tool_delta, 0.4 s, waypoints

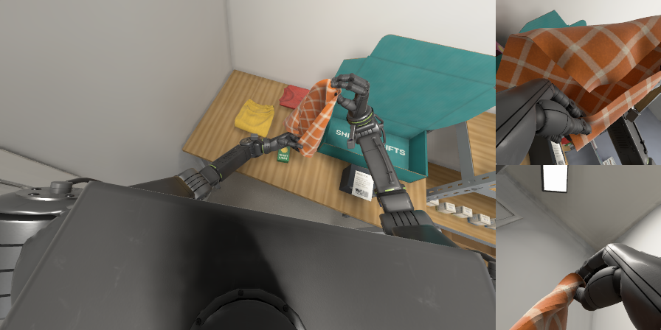R 216 303 350, -92 -18 35, 17 -98 -6, 0, tips 13 38 102, 17 48 105, 4 45 104, -11 42 102, -23 44 92. L 189 513 304, 71 -34 -61, -65 0 -76, 0, tips 14 -34 106, 18 -42 105, 7 -41 107, -10 -38 102, -23 -40 92. Base. Camera 1538, 0 91 41, 100 0 0

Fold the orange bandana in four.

R500500500t502513494i499489495m500497499 Lt502473489i499513494m498509495r500500500l500500500 B500500500
